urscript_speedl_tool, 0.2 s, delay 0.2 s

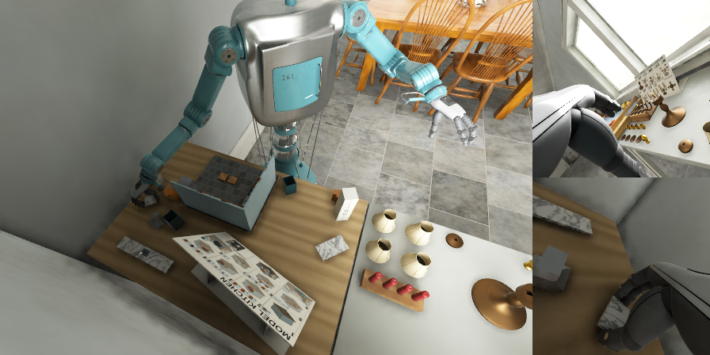R -570 895 506, 0 100 0, -93 0 -36, 44, tips 15 15 124, 23 74 125, 7 74 125. L 570 615 554, 23 85 -47, -37 52 77, 96, tips 15 12 123, 21 -106 124, 4 -106 125. Base. Camera 917, -5 82 56, 100 6 0

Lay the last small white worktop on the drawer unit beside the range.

speedl(in_tool([-0.002, 0.005, -0.079, -0.01, 0.00, -0.15]), a=5) # right
rq_move(176) # right
set_thumb([0.000, 0.000, 0.000]) # right
set_index([0.000, 0.000, 0.000]) # right
set_middle([0.000, 0.000, 0.000]) # right
speedl(in_tool([0.000, 0.000, 0.000, 0.00, 0.00, 0.00]), a=5) # left
rq_move(0) # left
set_thumb([0.000, 0.000, 0.000]) # left
set_index([0.000, 0.000, 0.000]) # left
set_middle([0.000, 0.000, 0.000]) # left
set_base([0.000, 0.000, 0.00])
